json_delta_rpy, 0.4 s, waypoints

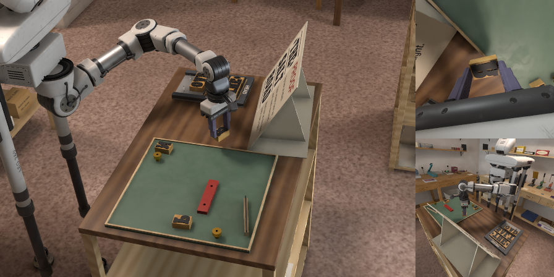R 741 86 84, 2 0 -100, -50 -87 -1, 49. Base. Camera 1180 -1363 1226, -25 75 -61, 96 28 -5

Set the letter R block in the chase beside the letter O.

{"arm": {"position": {"x": -82.9, "y": 113.6, "z": -1.7}, "rotation": {"roll": 0.0, "pitch": 0.5, "yaw": -25.3}, "grip": 0.36}}
